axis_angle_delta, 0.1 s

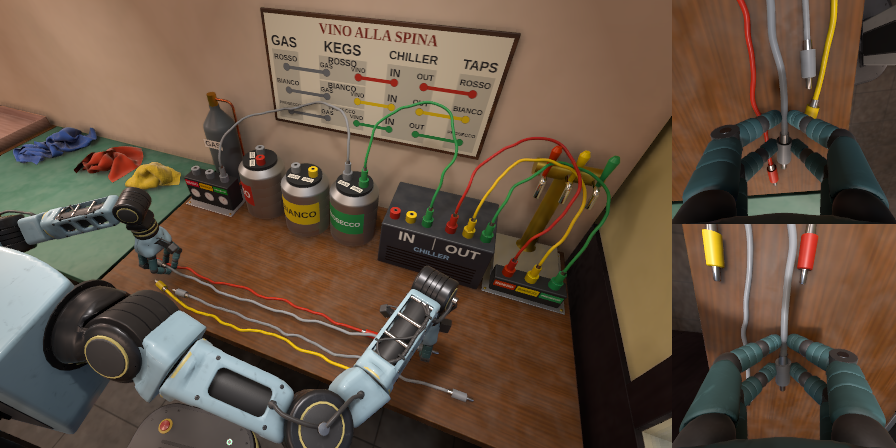R 299 -651 58, 0 0 -100, 100 -5 0, 4, tips 18 -10 130, 19 10 130, -19 12 131, -19 -15 131. L 395 37 57, 0 0 -100, -96 29 0, 3, tips 19 10 130, 19 -10 130, -19 -13 131, -19 14 131. Base. Camera -94 -552 806, 70 15 -70, 20 -98 -1

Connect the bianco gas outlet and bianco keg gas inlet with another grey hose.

right position: 0.0 0.0 0.7; rotation: 0.60 0.79 -0.13 0.1; gripper: 0.0; thumb: 0.0 1.3 -0.6; index: 0.0 -2.0 -1.0; middle: 0.0 -2.4 -1.2; ring: 0.0 2.4 -1.1
left position: 0.0 0.0 0.7; rotation: 0.60 0.78 -0.16 0.2; gripper: 0.0; thumb: 0.0 -1.6 -0.8; index: 0.0 2.3 -1.3; middle: 0.0 2.8 -1.6; ring: 0.0 -2.9 -1.6
base: 0.0 0.0 0.0
